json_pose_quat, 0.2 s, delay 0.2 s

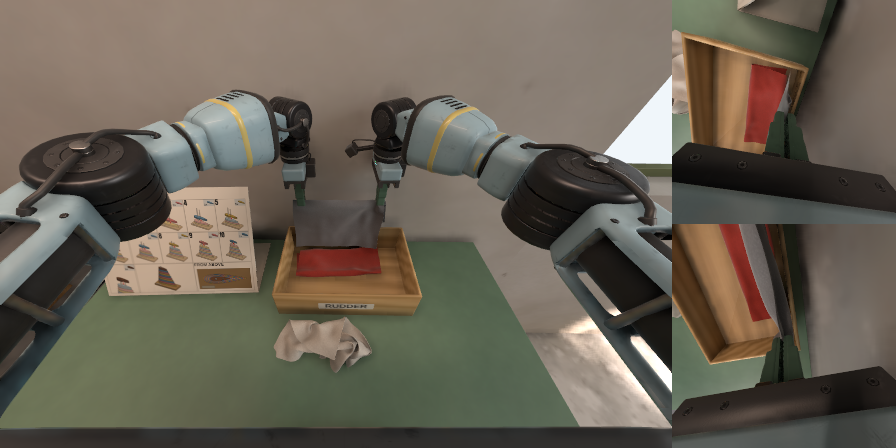R 643 -119 225, 0 0 -100, 100 3 0, 3. L 636 92 229, 0 -1 -100, 100 1 0, 3. Base. Head 0 43. Camera 158 0 589, 73 0 -68, 0 -100 0
{"right": {"position": [0.643, -0.119, 0.225], "rotation": [0.000, -0.697, -0.717, -0.002], "gripper": 0.003}, "left": {"position": [0.636, 0.092, 0.229], "rotation": [0.005, 0.702, 0.712, -0.002], "gripper": 0.003}, "base": [0.000, 0.000, 0.000], "head": [-0.001, 0.752]}

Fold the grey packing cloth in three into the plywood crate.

{"right": {"position": [0.627, -0.119, 0.202], "gripper": 0.005}, "left": {"position": [0.622, 0.092, 0.204], "rotation": [0.005, 0.702, 0.712, -0.003], "gripper": 0.005}, "head": [-0.001, 0.749]}
